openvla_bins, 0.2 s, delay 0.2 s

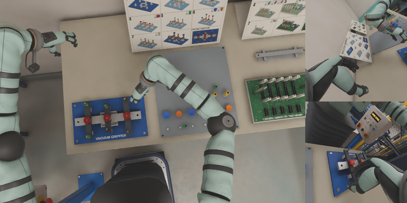R -49 -20 948, 0 16 99, -77 63 -10, 25, tips 13 21 104, 20 58 106, 6 58 105. L -296 -181 789, 0 17 99, -79 61 -10, 50, tips 13 -8 105, 20 -71 106, 5 -71 106. Base. Camera 1042, 0 -17 -99

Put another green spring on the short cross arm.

165 121 132 128 130 142 80 128 128 128 128 128 128 128 128 128 128 128 128 128 128 128 158 128 128 128 128 128 128 128 128 128 128 128 128
